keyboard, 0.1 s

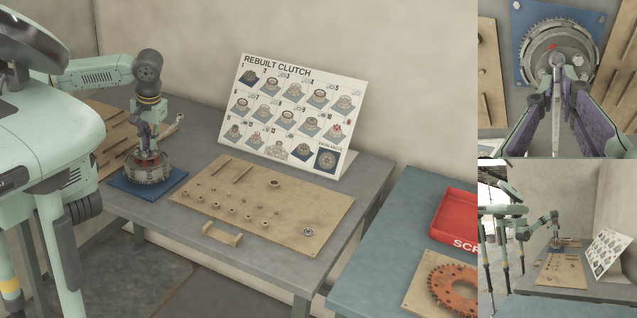R -229 735 1247, -8 99 15, -91 -13 39, 10. Base. Camera 856, 1 53 85, 100 -3 0

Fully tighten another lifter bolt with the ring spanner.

> d2 f1 s2 e5 l1 x10
